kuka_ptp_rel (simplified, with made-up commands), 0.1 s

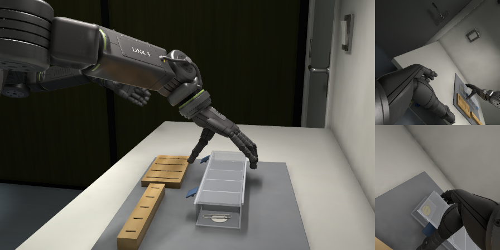R joints 94 19 -109 75 60 -61 71, 656 -78 39, -1 -8 -100, 100 -5 0, 81, tips 15 -23 97, 18 100 99, 3 98 101, -10 99 97, -25 97 79. L joints -41 49 37 132 97 -37 68, 400 287 128, 34 -94 -8, -85 -34 41, 81, tips 13 10 103, 18 -89 104, 3 -89 105, -11 -90 102, -24 -88 86. Torso joints 686. Base. Camera 641 -791 302, -7 97 -25, 100 7 -1

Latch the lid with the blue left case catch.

R: SET_thumb({thumb_x -2.9, thumb_y 7.3, thumb_z 1.3})
R: SET_index({index_x -0.5, index_y -2.8, index_z 1.5})
R: SET_middle({middle_x 0.0, middle_y -3.3, middle_z 0.9})
R: SET_ring({ring_x 0.0, ring_y -2.8, ring_z 1.4})
R: SET_little({little_x 0.8, little_y -2.4, little_z 1.3})
